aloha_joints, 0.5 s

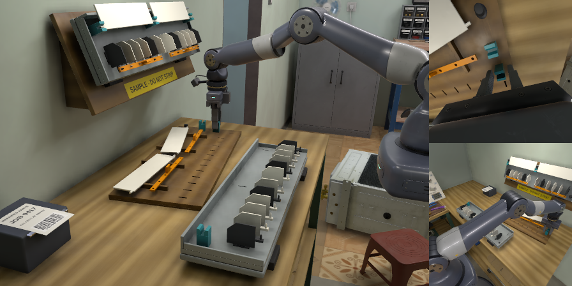R joints 17 78 28 0 74 -23, 696 -191 43, -1 0 -100, 11 -99 0, 33. Torso joints 530. Base. Camera 265 1096 467, 30 -89 -34, -94 -33 2
[0.291, 1.362, 0.492, -0.003, 1.292, -0.402, 0.30, 0.530, 0.000, 0.000, 0.000]

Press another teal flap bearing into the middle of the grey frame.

[0.291, 1.361, 0.493, -0.004, 1.292, -0.401, 0.00, 0.530, 0.000, 0.000, 0.000]
